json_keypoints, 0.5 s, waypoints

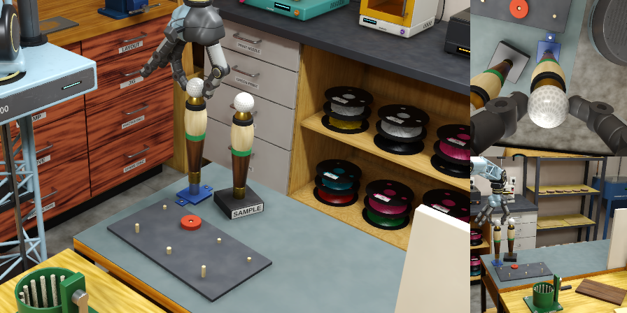R 594 149 1160, 0 0 -100, -100 -7 0, 36, tips 0 -31 176, 30 116 164, 0 28 178, -30 119 161. Base. Camera 1508 -875 1760, -54 69 -49, 77 63 4
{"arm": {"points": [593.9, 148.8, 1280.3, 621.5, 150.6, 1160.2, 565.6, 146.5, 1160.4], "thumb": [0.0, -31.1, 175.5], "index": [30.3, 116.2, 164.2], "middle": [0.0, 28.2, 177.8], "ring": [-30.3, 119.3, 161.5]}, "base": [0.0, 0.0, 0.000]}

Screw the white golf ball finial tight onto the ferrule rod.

{"arm": {"points": [593.8, 150.3, 1282.0, 608.0, 136.0, 1162.0, 577.3, 163.2, 1162.1], "thumb": [0.0, -4.1, 165.1], "index": [30.3, 108.8, 170.0], "middle": [0.0, -13.2, 158.2], "ring": [-30.3, 104.6, 171.5]}, "base": [-0.8, 0.0, 0.000]}
